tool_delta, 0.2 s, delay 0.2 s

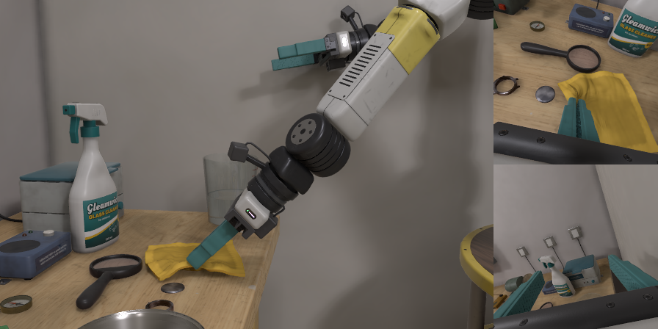R 74 -51 1077, -98 17 -8, -5 17 98, 110. L -79 275 734, -71 70 9, 13 0 99, 3. Camera 1184, 0 17 99, 100 0 0

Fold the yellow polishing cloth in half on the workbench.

R500500500500500500500 L516519493509499499497
